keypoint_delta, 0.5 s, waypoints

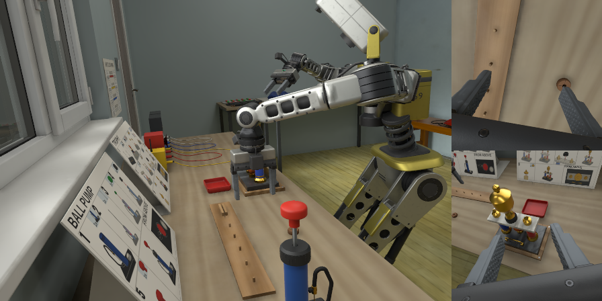R 185 129 1405, -64 55 -53, -64 0 77, 60. L 51 342 846, 0 100 0, 98 0 19, 88. Base. Camera 463, -2 25 97, 100 8 0

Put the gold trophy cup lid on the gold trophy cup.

done
